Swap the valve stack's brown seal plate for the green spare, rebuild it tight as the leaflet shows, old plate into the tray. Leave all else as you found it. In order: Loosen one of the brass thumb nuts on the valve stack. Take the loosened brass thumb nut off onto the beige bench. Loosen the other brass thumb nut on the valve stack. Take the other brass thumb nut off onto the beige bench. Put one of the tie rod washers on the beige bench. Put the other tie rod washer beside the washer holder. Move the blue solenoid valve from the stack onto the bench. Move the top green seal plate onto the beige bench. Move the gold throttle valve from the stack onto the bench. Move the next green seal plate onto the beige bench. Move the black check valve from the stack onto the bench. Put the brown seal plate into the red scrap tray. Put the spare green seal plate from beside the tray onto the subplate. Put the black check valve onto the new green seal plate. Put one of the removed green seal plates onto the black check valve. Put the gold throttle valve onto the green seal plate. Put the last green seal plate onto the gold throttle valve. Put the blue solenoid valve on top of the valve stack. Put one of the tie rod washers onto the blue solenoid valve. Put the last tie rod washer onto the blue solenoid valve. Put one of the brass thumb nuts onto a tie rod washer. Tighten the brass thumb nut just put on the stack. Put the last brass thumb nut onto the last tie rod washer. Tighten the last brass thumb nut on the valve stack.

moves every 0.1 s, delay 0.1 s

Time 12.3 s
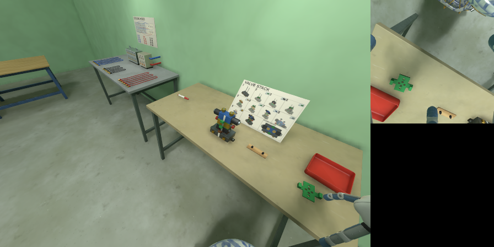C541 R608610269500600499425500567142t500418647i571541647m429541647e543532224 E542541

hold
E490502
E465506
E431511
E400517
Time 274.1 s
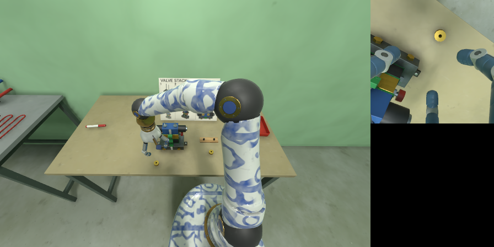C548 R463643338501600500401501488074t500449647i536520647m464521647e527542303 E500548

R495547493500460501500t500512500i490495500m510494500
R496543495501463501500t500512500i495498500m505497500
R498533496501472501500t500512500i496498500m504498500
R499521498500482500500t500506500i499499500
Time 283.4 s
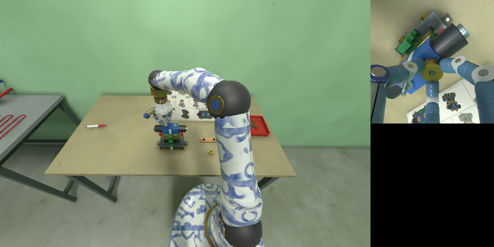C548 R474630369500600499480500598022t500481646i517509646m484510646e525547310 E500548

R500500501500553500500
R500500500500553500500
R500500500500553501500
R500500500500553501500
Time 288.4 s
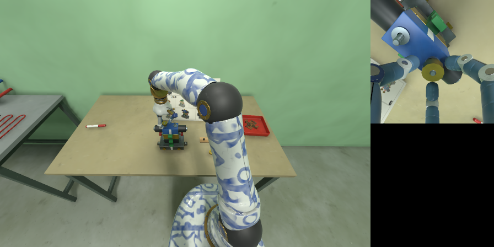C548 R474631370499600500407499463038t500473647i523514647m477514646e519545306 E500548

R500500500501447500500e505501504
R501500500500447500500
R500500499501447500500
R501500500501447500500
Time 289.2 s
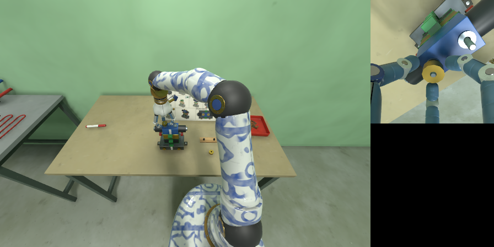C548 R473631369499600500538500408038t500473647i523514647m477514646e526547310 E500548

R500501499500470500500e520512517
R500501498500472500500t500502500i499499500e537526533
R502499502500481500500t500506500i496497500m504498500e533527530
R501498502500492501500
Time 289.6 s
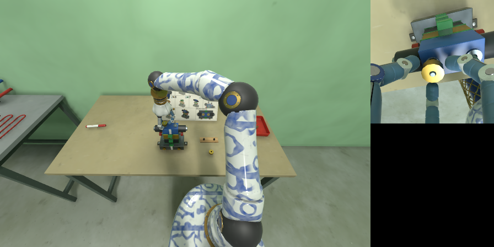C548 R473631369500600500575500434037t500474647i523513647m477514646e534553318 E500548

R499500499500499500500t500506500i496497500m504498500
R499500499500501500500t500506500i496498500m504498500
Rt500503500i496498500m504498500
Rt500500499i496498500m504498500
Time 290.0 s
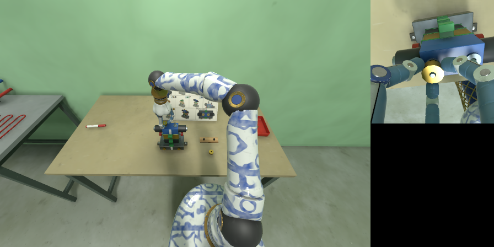C548 R473631370500600500577500436026t500480647i518510647m481511647e538556322 E500548

Rt500503498i498499499m502499499
Rt500510496i491495496m508495496
R501500500500501500500t500516494i485491492m515491492
R501500500500516500500t500518492i481489489m519489489
R501500500500537500500t500515493i484490490m516490491
R501500500499550500500t500516492i482490489m517489490
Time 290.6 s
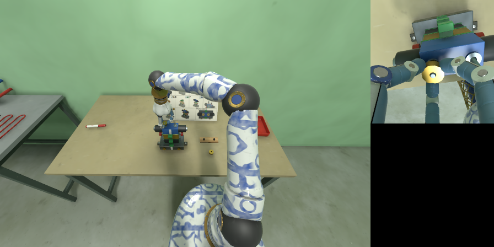C548 R473631369499600500571500430022t500482647i517509646m483510646e538556321 E500548

R501499499499554500500i482489489e493493493
R500499499499554500500
R500499499500553500500m518490490
R500499499500553500500
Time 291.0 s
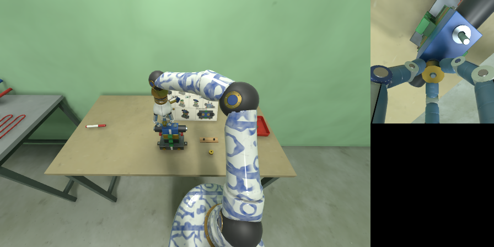C548 R473631369499600500502500400022t500482646i516510646m483510646e535552318 E500548

R500499500499553500500
R500499500499553500500
R499499500499553500500
R499499499499553500500
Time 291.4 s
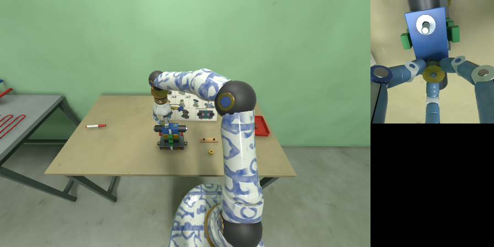C548 R474631369500600500430500429022t500483646i517509646m484511646e530549314 E500548

R499499500499553500500
R499499500500553500500
R499499500500553500500
R499499500500554501500i480490489m515489491
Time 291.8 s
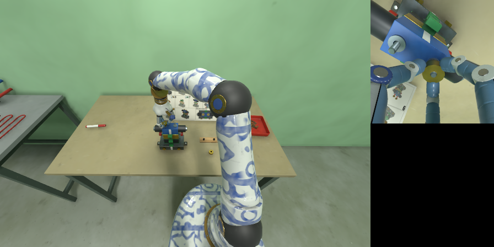C548 R474631369500600500400500500022t500482646i518509646m484510646e526547311 E500548

R499499501500553501500
R499499501499553500500
R499499501499553500500
R499499501500553500500
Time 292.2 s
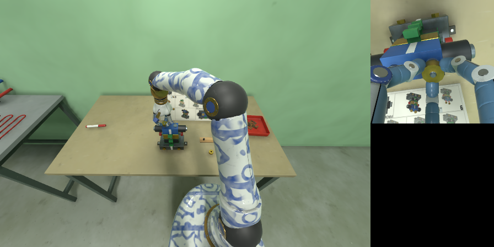C548 R474631369500600499431500572022t500482647i517509646m484510646e522546308 E500548

R499499501500553500500
R500499502500553500500
R500499502500554500500
R500499502500554500500
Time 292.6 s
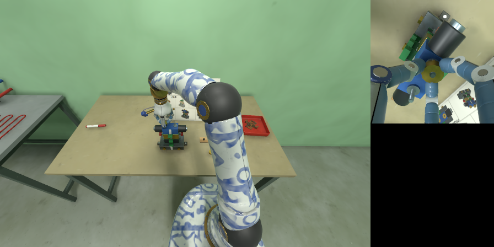C548 R474631369500600499503501600022t500482647i517509646m483509646e518545306 E500548

R500499502500553500500t500516493m517491491
R501499501500553500500
R501499501500553500500
R501499501500553500500
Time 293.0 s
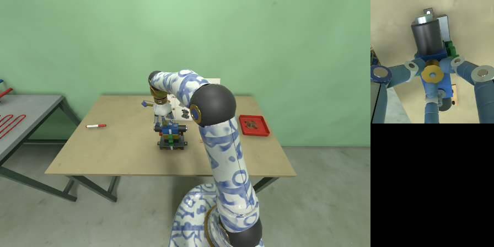C548 R474631369500600499574501567022t500482647i516509646m483509646e515545303 E500548

R501499501500553500500
R501499501500553500500e495500496
R501499501500553500500
R501499501500553500500
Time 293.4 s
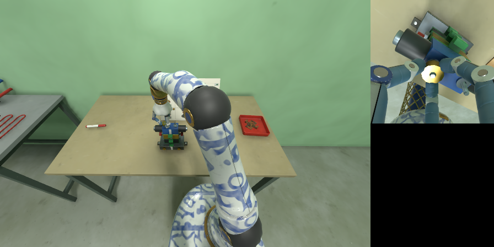C548 R474631369499600499600501494022t500482647i516509646m483509646e512545301 E500548

R501499501499553500500
R501499500499545500500
R501499500500534499500
R501499500500527499500e485502493
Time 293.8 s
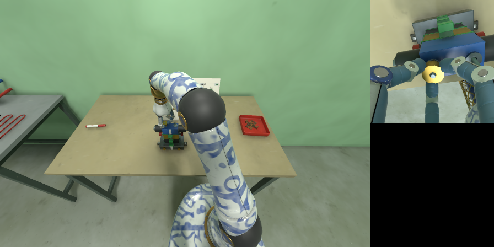C548 R474631369499600500569501428022t500482647i516510646m483510646e509545299 E500548

R501500500499525499500e467508485
R501499500500519500500i483488489m518491489e464510483
R500498500501509500500
Rt500513494i485490491m515492492
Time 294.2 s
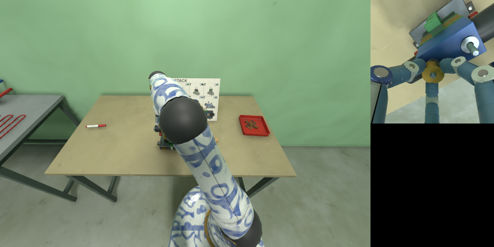C548 R474631370499600500539500408022t500482647i516510646m483510646e498548295 E500548

R501499500t500511495i487492493m512494494
Rt500512495i486491493m513493494
Rt500506498i493495497m507496497
Rt500501500i499500500m501500500
Rt500499500i501500500m499500500
Rt500499500i501501500m499501500
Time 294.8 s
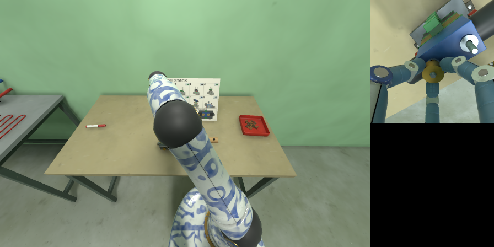C548 R474631370499600500537501407024t500481647i518510647m482511647e497548294 E500548

R500499500500489500500t500498499i502501499m499501499
R500499500500467500500t500498499i502501499m498501499
R501500500500452500500t500493499i505503499m494503499
R500500500500447500500i504502500m494504500
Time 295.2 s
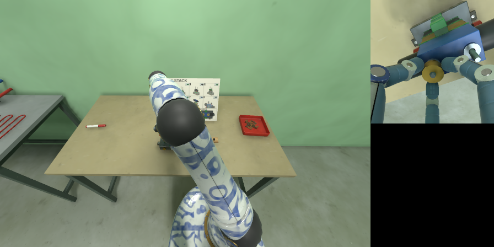C548 R474631370499600500564500423029t500479647i520511646m480512646e498548294 E500548

R500500500501447500500m497502501
R500500499501447500500m500500501
R500500499501447500500
R500500500501447500500
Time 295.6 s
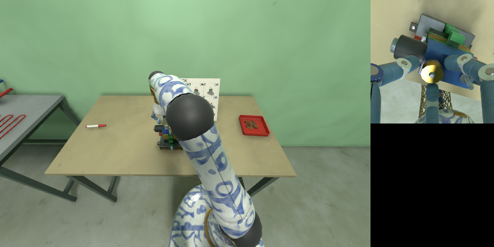C548 R474631369499600500600501492038t500473646i523513646m476514647e503546297 E500548

R500499500500447500500
R501499500500447500500
R501500500501447500500
R500500500501447500500
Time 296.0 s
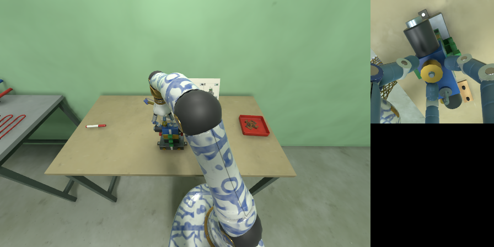C548 R474631369499600500575501566038t500473646i523513646m477514647e507545299 E500548

R500500500501447500500
R500500500500447500500e505500503
R500500500500447499500
R499500500501447499500
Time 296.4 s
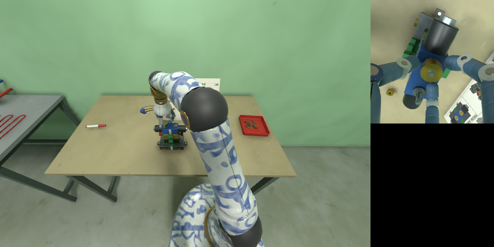C548 R474631369499600500505500600038t500473646i523513646m477514647e510545300 E500548

R500500500501447500500
R501499500500447500500
R500499500500447500500
R500500500500447500500
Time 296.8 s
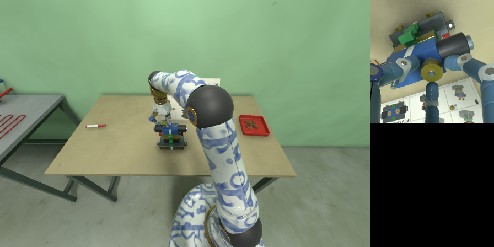C548 R474631370500600500432500573038t500473646i523513646m477514647e513545302 E500548

R500500500501446500500
R500500500501447500500
R501500500501447500500
R501500500500447499500
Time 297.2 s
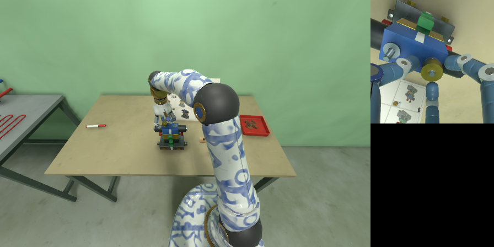C548 R473631370499600500400499502038t500473646i523513646m477514647e517545304 E500548

R500500500500447499500
R499500500501447500500
R500500500501447500500
R501499500501447500500
